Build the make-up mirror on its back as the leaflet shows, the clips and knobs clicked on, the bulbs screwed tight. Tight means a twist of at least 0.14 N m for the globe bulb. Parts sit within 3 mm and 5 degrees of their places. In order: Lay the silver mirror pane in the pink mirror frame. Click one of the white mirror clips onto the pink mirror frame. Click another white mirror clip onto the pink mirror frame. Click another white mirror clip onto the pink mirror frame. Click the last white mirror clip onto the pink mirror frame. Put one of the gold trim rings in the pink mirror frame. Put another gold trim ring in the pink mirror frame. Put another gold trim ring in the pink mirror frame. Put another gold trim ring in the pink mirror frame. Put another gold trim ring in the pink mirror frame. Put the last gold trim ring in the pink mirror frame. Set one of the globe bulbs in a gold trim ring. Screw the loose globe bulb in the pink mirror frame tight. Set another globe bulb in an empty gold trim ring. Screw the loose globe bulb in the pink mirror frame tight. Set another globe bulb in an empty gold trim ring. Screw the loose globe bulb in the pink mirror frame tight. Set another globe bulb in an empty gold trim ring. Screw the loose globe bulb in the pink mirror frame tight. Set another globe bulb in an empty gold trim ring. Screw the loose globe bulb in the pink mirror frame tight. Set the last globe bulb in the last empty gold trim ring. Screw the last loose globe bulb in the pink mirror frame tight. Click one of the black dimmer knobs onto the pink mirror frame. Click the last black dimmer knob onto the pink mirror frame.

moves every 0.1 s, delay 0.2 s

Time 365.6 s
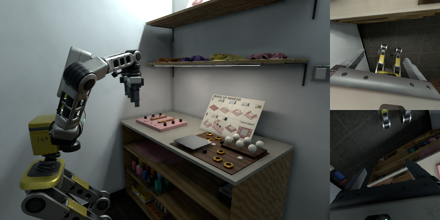C513 R464543472500600500466500594110e429507412 L439546552500600500534500406110e374506578

Re503484494 Le500483506
Re503484495 Le501483506
Re504484495 Le501483505
Re504484496 Le501483505
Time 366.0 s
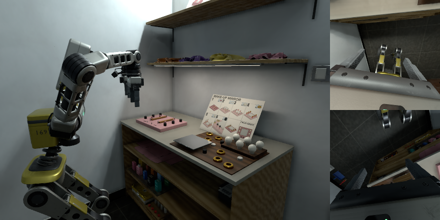C513 R464544472500600500466500594110e430500409 L439546552500600500534500406110e374499581

Re504484496 Le502483504
Re504484497 Le502483504
Re504483497 Le503483504
Re504483498 Le503484504
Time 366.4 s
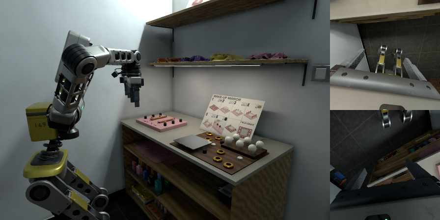C513 R464544472500600500466500594110e432493408 L439546552500600500534500406110e374491583

Re503486498 Le503486503
Re503489498 Le502488502
R500499500e502490499 L500499500e502490502
Re502492499 Le502492501
